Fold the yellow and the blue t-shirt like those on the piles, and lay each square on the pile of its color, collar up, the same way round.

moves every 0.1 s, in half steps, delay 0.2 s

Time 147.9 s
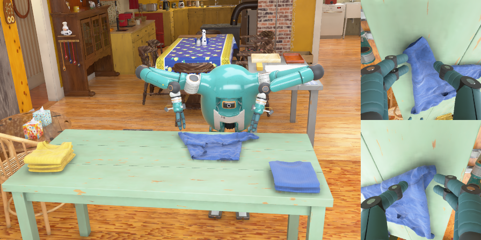C521 R493707764513595472517525595045t500468646i512531647m488530647e435639834 L595707748471593479488474404045t500532645i512469647m488470647e684633768

R501468502508500504500 L501468502507500493500
R501460502509500506500 L503460500507500490500
R501460502511500505500 L503460500506500488500
R503470500512502504500 L500468500509500489500
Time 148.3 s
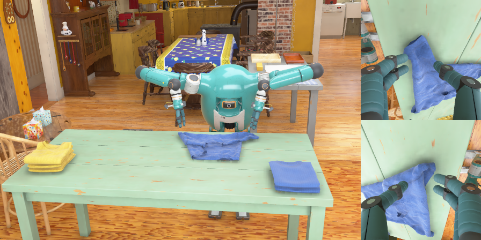C521 R494702764512596476516522596045t500468646i512531647m488530647e435639832 L596702749475595482487478403045t500532645i512469647m488470647e683631768

R503482498511502505500 L499482498509500489500
R505492494508500504500 L498492494506500491500e480484489
R507496490507500503500 L496498491504500495500
R512500486504500502500 L494500485504500495500
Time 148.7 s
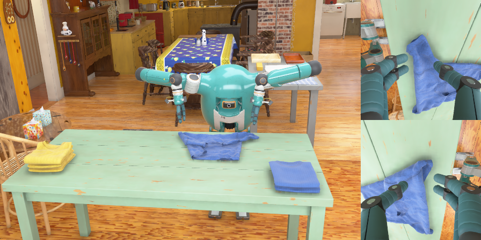C521 R494695765508598484516515598045t500468646i512531647m488530647e435641826 L596695749483598488486485402045t500532645i512469647m488470647e679628767

R518502480504500502500e509506457 L492502479504500495500
R522500472504500502500e512508448 L490500473504500495500
R526498467504500502500 L490500468504500495500
R529502465504500502500 L488502462502500496500
